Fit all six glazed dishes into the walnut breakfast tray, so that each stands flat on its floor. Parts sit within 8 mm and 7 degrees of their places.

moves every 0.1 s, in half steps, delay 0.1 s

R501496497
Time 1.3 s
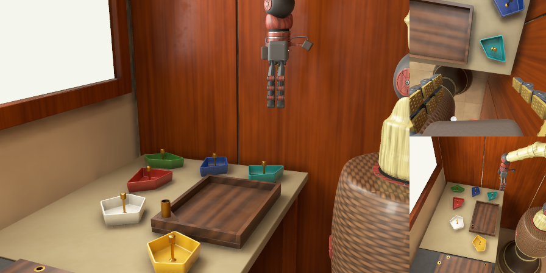C515 R552569573500600500523500597132e593438498

B503500504
B511500514
B522499527
B531499538
B537499545
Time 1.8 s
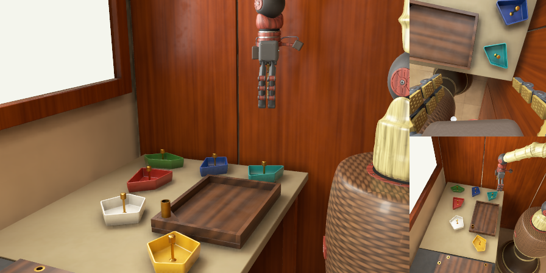C515 R542568570500600500518500598132e588438498

B537500546
B533500541
B526499532
B515499519
hold
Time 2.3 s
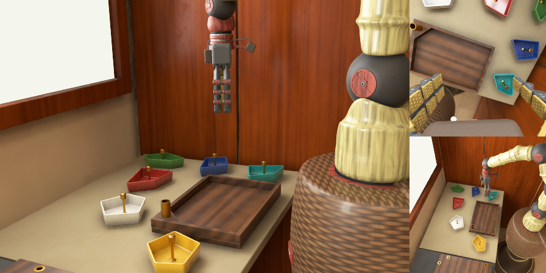C515 R511568562501600500504500600132e567437497

hold
hold
hold
hold
hold
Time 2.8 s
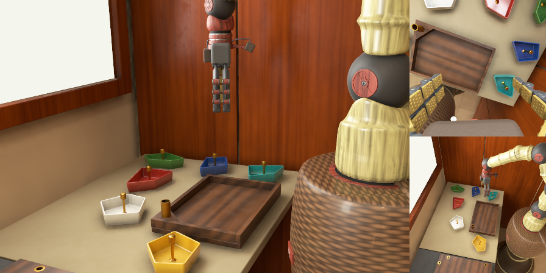C515 R512568562500600500504500600132e565437497

hold
hold
R501506513501496502460
R497516531501490502460
R495530555500482500460
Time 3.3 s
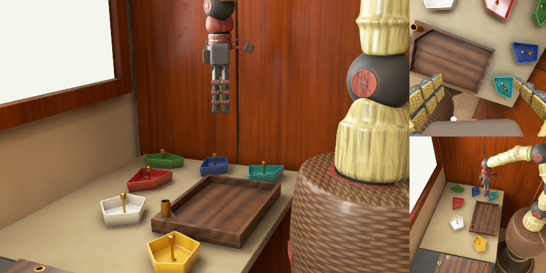C515 R511569564500600500502500600132e565438498

R495540570500476500500
R495548583503474501500
R494550586503474501460
R494550586503472501460
R494552586503472501460
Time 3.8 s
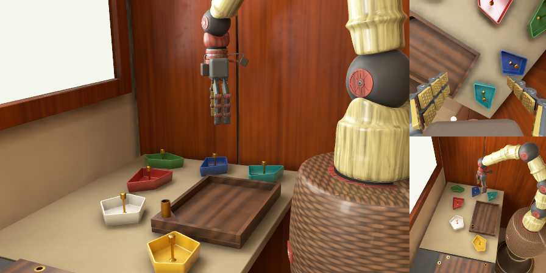C515 R509581584500600499481501598111e557446514

R494552586503472501460
R495554583503472501460
R495558583504472500466
R494560579504472500500
R495560570503472501500
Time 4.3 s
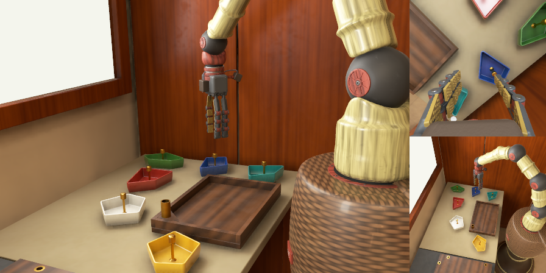C515 R507597606500600499457501590065e550461533

R496556557503474501500
R499546537503476501500
R501532519503482501500
R500514506503490501500
hold
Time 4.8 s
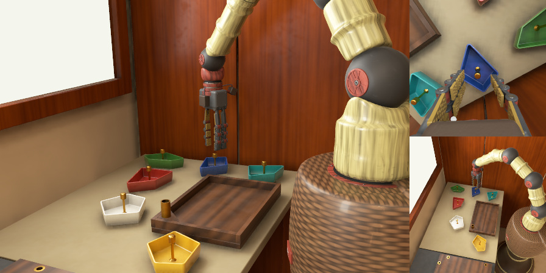C515 R506610617500600499440501580054e546474545

hold
hold
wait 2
R503496497
R503494497
hold
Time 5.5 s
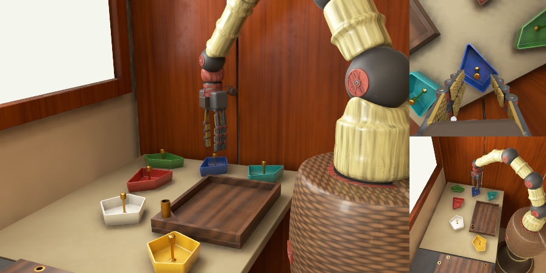C515 R506610617500600500439500579054e546474545

R503494497
hold
hold
R504516499500500500460
R504534500502500499460
R504544499500500500460
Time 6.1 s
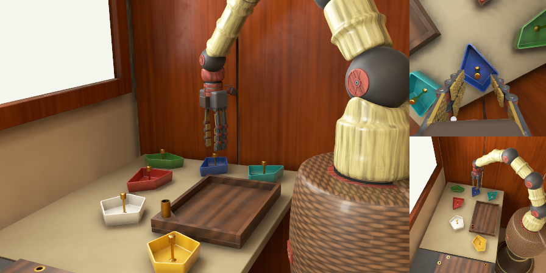C515 R506610617500600500439500579054e546474545

R502536499
R503526497
R503512497502500499460
R501500497502500499460
R501498497500500500463
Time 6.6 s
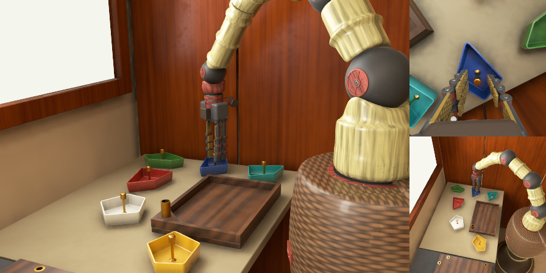C515 R507619617500600500439500579036e545479548

hold
hold
hold
hold
R502478489500502500500
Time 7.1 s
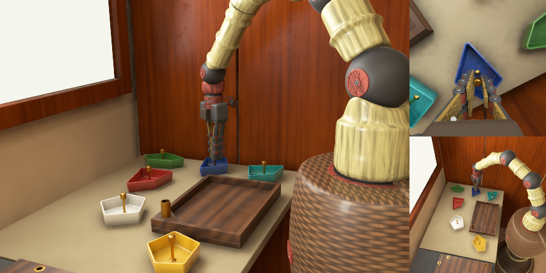C515 R507620617500600500439500579014e544480548

R503460475500508500500
R503442452503518501500
R505436428500530500500
R503444407500540500500
R505458395498548501500
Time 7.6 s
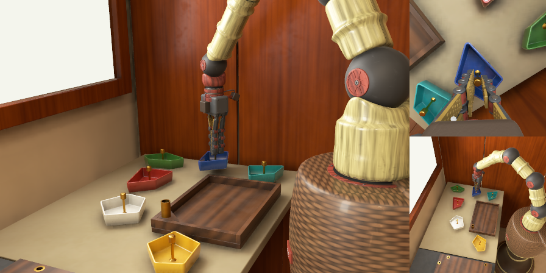C515 R507611609500600501449499586013e546470540

R505476389498554501500
R504482387497558499500
R505490385497562499500
R505494385498562501500
R505496385498560501500
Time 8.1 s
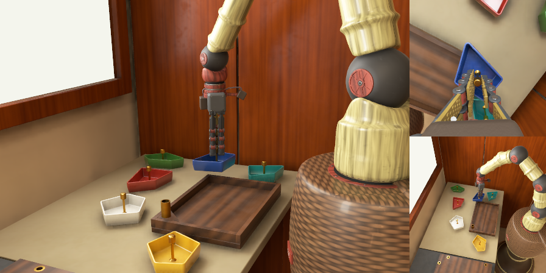C515 R507605581500600501495499600013e549457523

R505496385498560501500
R506496386498562501500
R506496386498562501500
R504496385498560501500
R505498385498560501500
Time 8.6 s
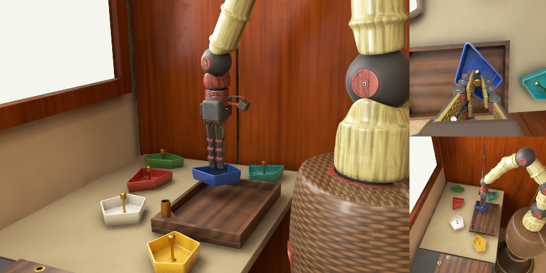C515 R508605552500600501548499588013e551450507

R505498385498562501500
R505498385498562501500
R504500385498558501500
R504502387496552501500
R503506394496544501500
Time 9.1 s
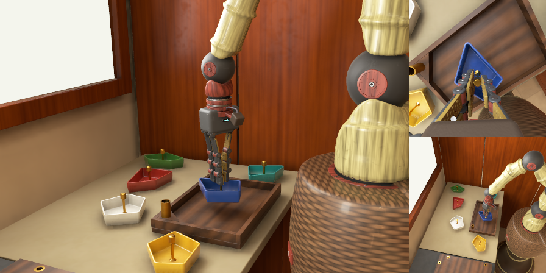C515 R509605522501600502586498551013e553445492

R503508407498536501500
R503506428498526501500
R503504452498516501500
R502500476498508501500
hold
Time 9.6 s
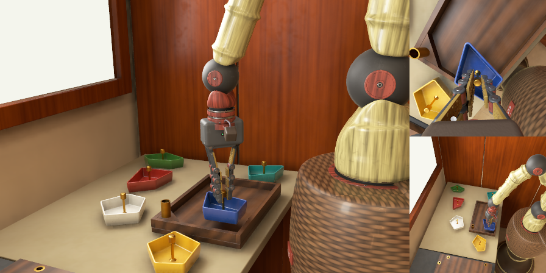C515 R510607501501600501597499524013e553445483

hold
hold
hold
hold
R501498502
hold
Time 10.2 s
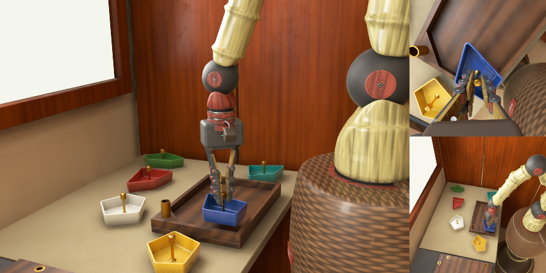C515 R510608500501600501597499523013e553445483

hold
hold
R501504497
R502512495499498503500
R501524497
R502530499
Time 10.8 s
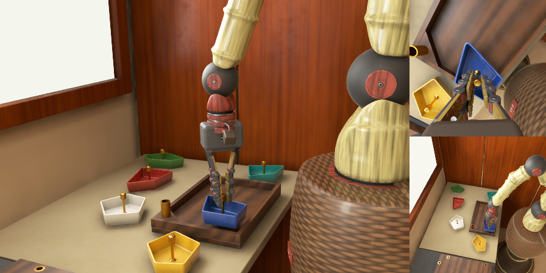C515 R510609500500600500597500523013e552446484

R500526500
R502518499
hold
R504500500
hold
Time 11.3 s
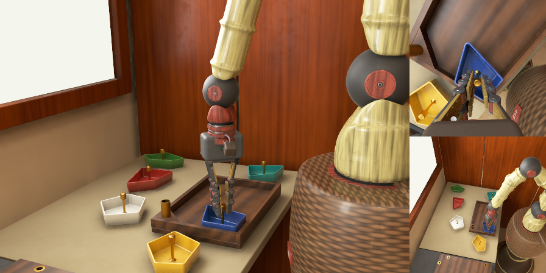C515 R509615500500600500597500524013e547449486

hold
R504502500500502500540
hold
hold
hold
hold
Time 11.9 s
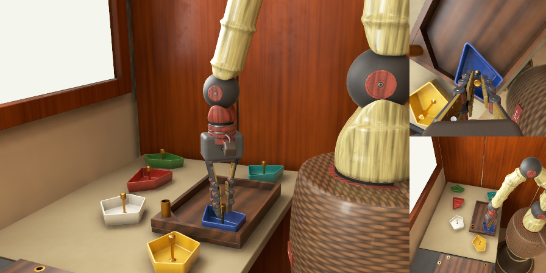C515 R509615500500600500597500523013e547449486

hold
hold
hold
hold
hold
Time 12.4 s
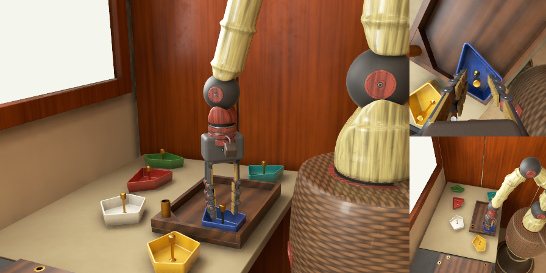C515 R510616500500600500597500523047e547449486

hold
hold
R499486498500496500500
R499466496500490500500
R489446487500480500500
R474436471500470500500
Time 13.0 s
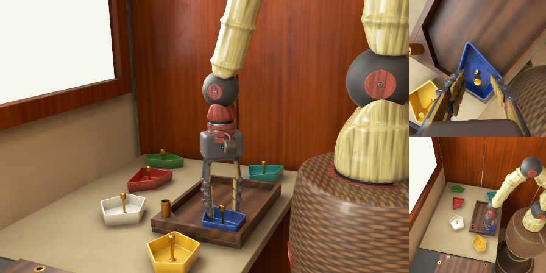C515 R509613499500600500597500526054e549448485

R454446451500462500500
R438470434499460498500
R429494424499460498500
R425510421498460501500
R430518424498460501500
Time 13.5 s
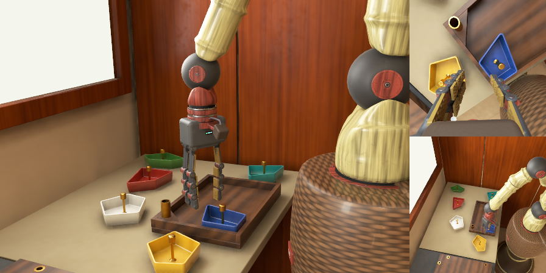C515 R497603487500600501584499554054e549444477

R440522431498462501500
R452522446498464501500
R464520462496470501500
R479512478497480503500
R493504492
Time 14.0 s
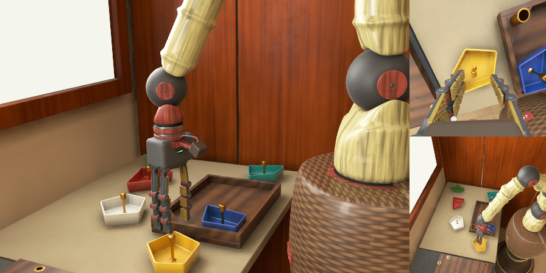C515 R482609471501600501562499578054e537450470

hold
R503498503498500501500
hold
hold
hold
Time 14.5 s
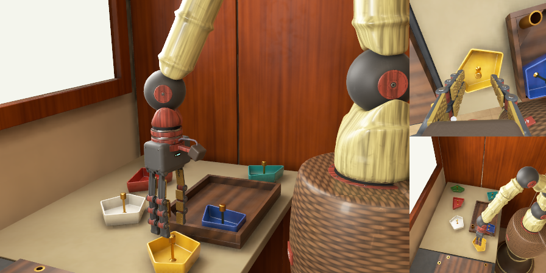C515 R481610470500600500559500581054e536451470

R501514502500500500460
R501530504502500499460
R501540504502500499460
R501536502500500500500
R504526500
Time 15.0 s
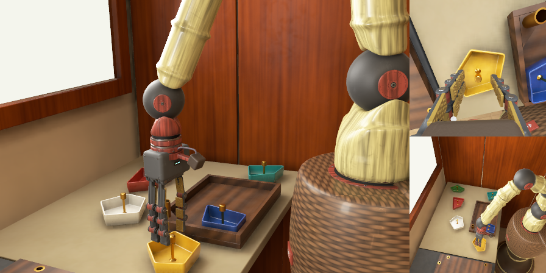C515 R481614470500600501559499581054e531454470

R503512501498500501460
R501500502499500503460
R503498503500500500465
hold
R501498502500500500500
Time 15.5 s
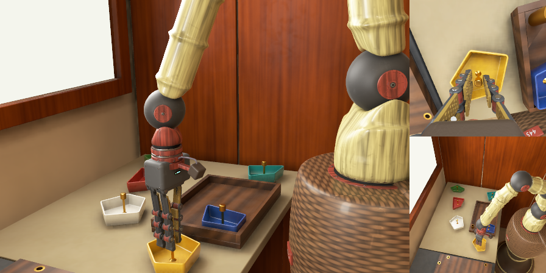C515 R481619470500600500559500581017e529456470

hold
hold
hold
R503478501500504500500
R503456503500510500500
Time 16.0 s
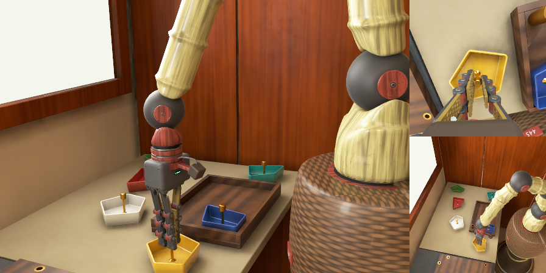C515 R481619470500600500559500581014e529457470

R505426507501518502500
R511408513500526500500
R518398525500530500500
R526400539500530500500
R535416557500530500500
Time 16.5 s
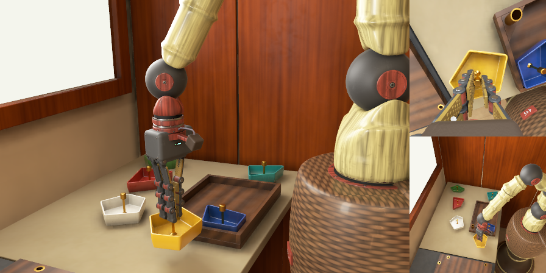C515 R482604471500600500570500571013e543446471

R543436574499530498500
R552462587499532498500
R556486592502532499500
R560506595502530499500
R560516595502530499500
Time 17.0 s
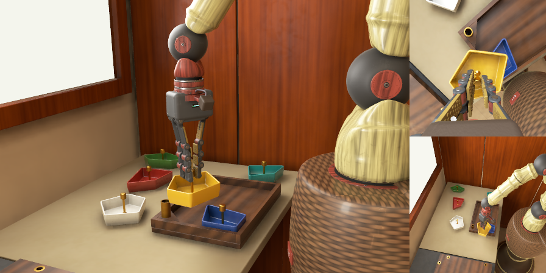C515 R493589491500600499588501547013e559439477

R557522594502530499500
R559524593504530499500
R559524593504530499500
R559522593501532497500
R559524593501532497500
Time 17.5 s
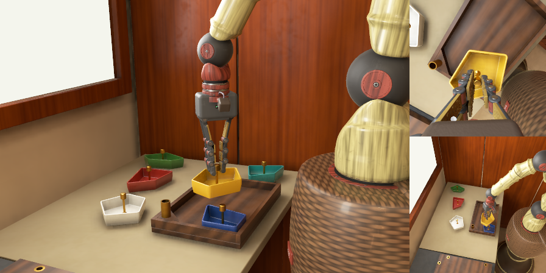C515 R506594512500600500597501525013e562440485

R557524594502530499500
R558526591504530499500
R557526589504530499500
R555528582502530499500
R547526572502530499500
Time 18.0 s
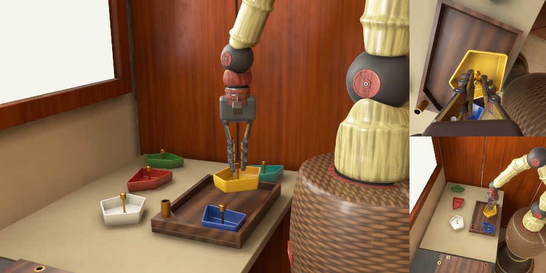C515 R522602537500600499600500495013e561444498

R535524553502526499500
R522518535502520499500
R512510515502512499500
hold
hold
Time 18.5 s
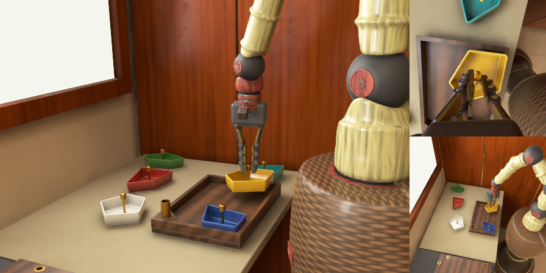C515 R530607550500600499597500475013e561448507

hold
hold
hold
R502502499
R502512499
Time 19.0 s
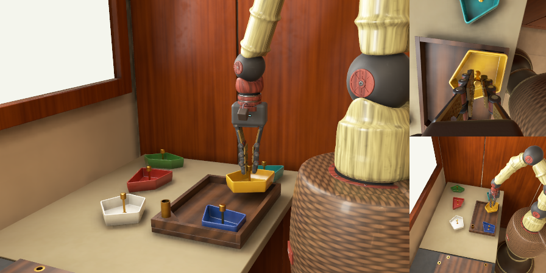C515 R530608550500600500597500475013e561448507

R504524499
R503528497
R503524497
R501516497
R502506499
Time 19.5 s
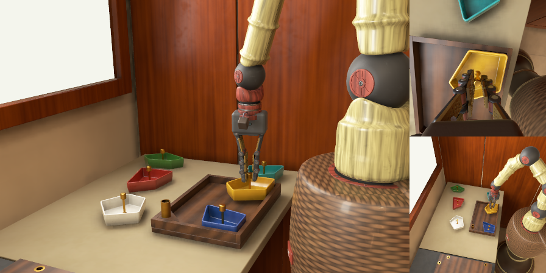C515 R530614550500600500597500475013e558451511

hold
hold
R501500497500500500540
hold
hold
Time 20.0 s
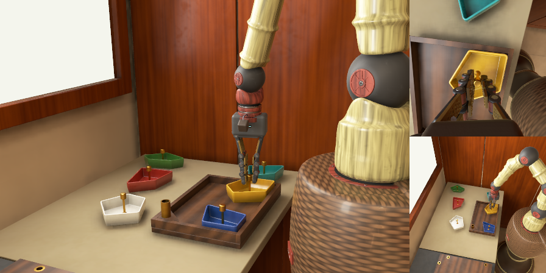C515 R530615550500600500597500475013e557452512

hold
hold
hold
hold
hold
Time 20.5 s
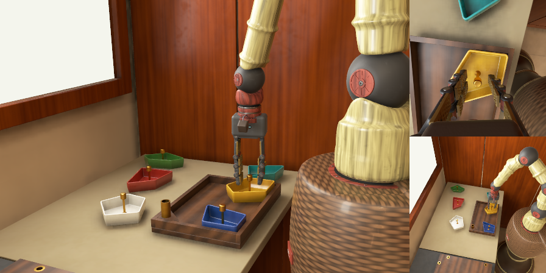C515 R530616550500600500597500475048e557452512

R502496499
hold
R503488503500496500500
R507470512500490500500
R514454531502482499500
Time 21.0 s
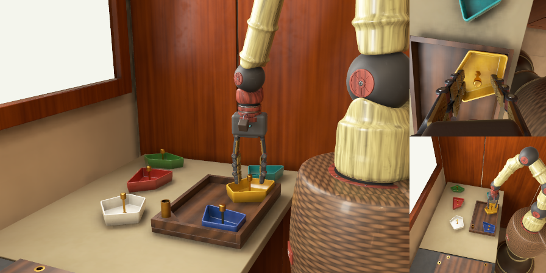C515 R530615551500600500597500476054e557452512

R522446552500472500500
R528452575500464500500
R533468592500462500500
R536488600502460499500
R538502601501460497500
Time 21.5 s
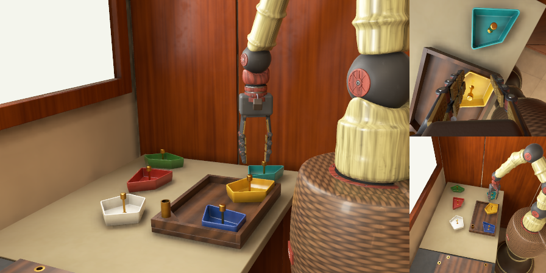C515 R536605568500600500600500504054e564449514

R536510595501460497500
R533518586502462499500
R526520569502464499500
R520516548502470499500
R513510527502480499500
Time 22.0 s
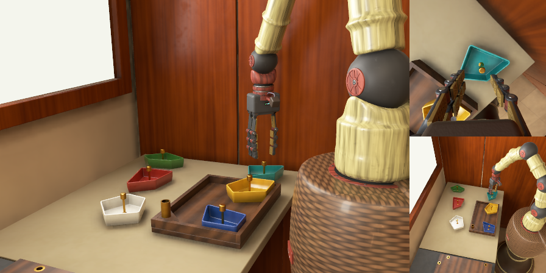C515 R544609590500600499593500537054e566456529

hold
hold
hold
hold
hold
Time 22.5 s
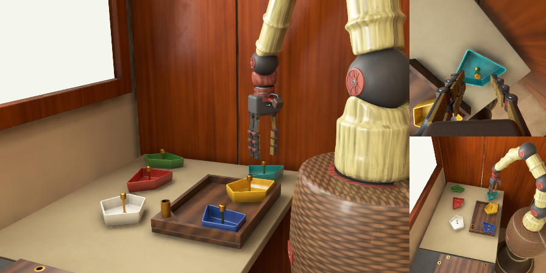C515 R545610593500600500591500542054e566458531

R501496497
R501496497500498500500
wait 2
R501514497501500502460
R501532497501500502460
R503542497500500500460
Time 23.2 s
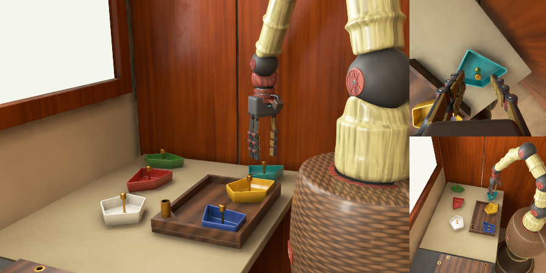C515 R545612592500600500590500543054e566458532

R502536499
R501524497502500499460
R501510497502500499460
R501500497500500500463
R503498497
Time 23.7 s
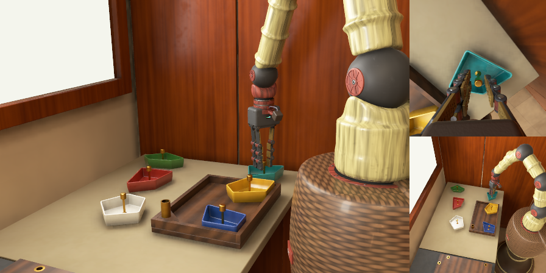C515 R545619593501600500590499543024e564463536

hold
hold
hold
hold
R498482494500502500500
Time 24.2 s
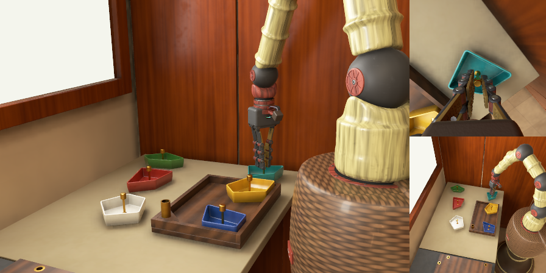C515 R545619593501600500590500543014e564463536

R491464488500504500500
R478440481503510501500
R469428469501514502500
R454430458500516500500
R442444449498516501500
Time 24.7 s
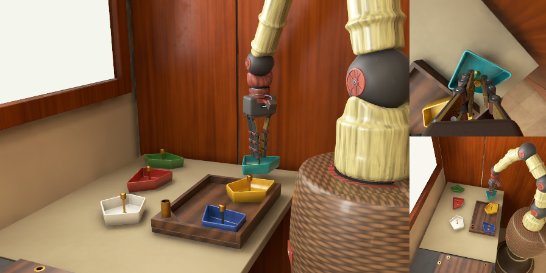C515 R540608588500600500593500536013e564457529

R431464443498516501500
R426478440498516501500
R426490436500516500500
R426496436501516502500
R432504440499516503500
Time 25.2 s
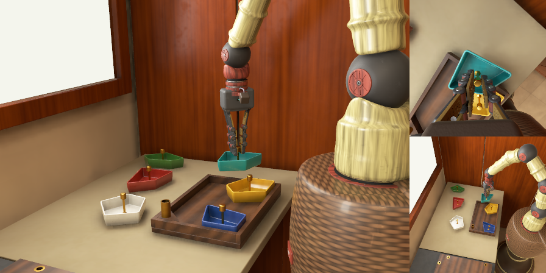C515 R522602573501600501597499522013e558451518

R440508448499516503500
R455510461499514503500
R470508473499510503500
R488502485
R498498494500502500500
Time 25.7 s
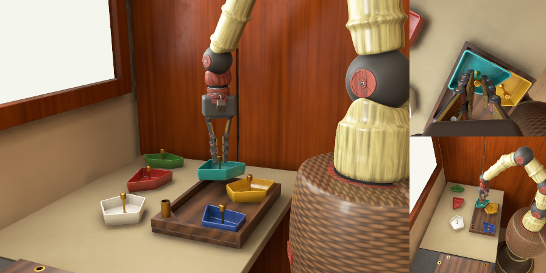C515 R509605563500600500599500511013e551452514

hold
hold
R502502499
R502510499501500502500
R503522501
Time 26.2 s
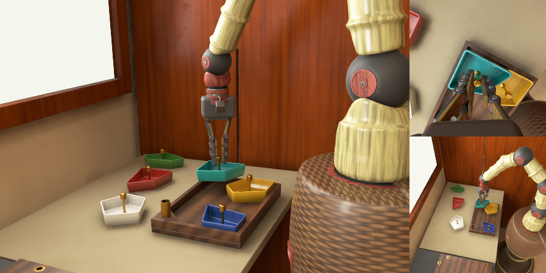C515 R509606563501600500599499510013e550452514

R502526499
R504532499
R503532497
R501524497
R501514497
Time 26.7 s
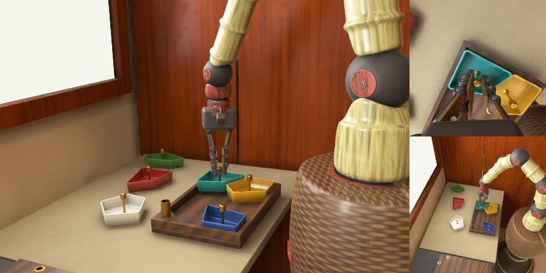C515 R509614563500600500599500510013e547457518

hold
hold
R504500499500500500540
hold
hold
hold
